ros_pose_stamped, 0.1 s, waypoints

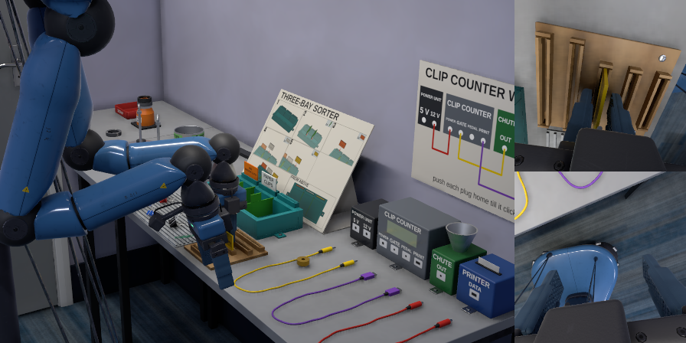R 303 -236 139, 21 0 -98, 0 -100 0, 94. L 429 100 38, 0 0 -100, -98 -19 0, 19. Base. Camera -109 -1547 851, 33 88 -35, 94 -35 0
right_pose: {position: {x: 0.3028, y: -0.2355, z: 0.1385}, orientation: {x: 0.995, y: 0.001, z: 0.104, w: 0.000}}
right_gripper: {position: 0.0940}
left_pose: {position: {x: 0.4290, y: 0.0997, z: 0.0379}, orientation: {x: 0.773, y: -0.635, z: -0.001, w: 0.000}}
left_gripper: {position: 0.0191}
base: {forward: 0.0000, left: 0.0000, turn_left: 0.000}

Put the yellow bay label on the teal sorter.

right_pose: {position: {x: 0.3027, y: -0.2356, z: 0.1379}, orientation: {x: 0.995, y: 0.001, z: 0.104, w: 0.000}}
left_pose: {position: {x: 0.4286, y: 0.0998, z: 0.0384}, orientation: {x: 0.772, y: -0.635, z: 0.001, w: 0.001}}
left_gripper: {position: 0.0033}
base: {forward: 0.0002, left: -0.0002, turn_left: 0.000}
